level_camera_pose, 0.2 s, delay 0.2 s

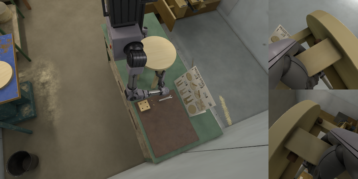R 262 1198 736, -67 -25 70, 73 -9 67, 0, tips 15 37 120, 21 56 123, 5 46 120, -11 50 121, -31 61 109. L 210 1199 946, -27 -23 -94, -96 8 25, 0, tips 14 -36 120, 21 -56 123, 5 -46 120, -11 -53 122, -30 -58 108. Base. Camera 2409, 5 92 40, 100 -5 0
R565800434433475570573491567000t500500500i500500500m500500500r500500500l500500500 L553800486473477406404508525000t500500500i500500500m500500500r500500500l500500500 B500500500

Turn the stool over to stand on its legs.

R567799434432477569573491568000t504521492i499486494m500499500r500499499l500498500 L554799487473478406404508526000t502483495i499513495m500501499r499500500l504502499
